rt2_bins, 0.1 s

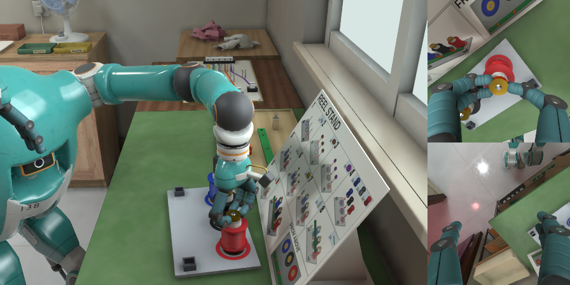R 378 -223 280, 0 0 -100, 0 100 0, 126, tips 0 -75 146, 12 74 147, -12 74 147. L 647 69 85, 0 0 -100, -5 -100 0, 20, tips 0 21 129, 12 -17 130, -12 -16 130. Base. Camera 1009 -551 628, -49 74 -46, 84 54 -2

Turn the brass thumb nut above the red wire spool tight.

0 128 128 128 128 128 128 0 128 128 128 128 128 128 128 128 128 128 128 128 128 128 87 244 128 128 128 128 128 128 128 128 128 128 128 128
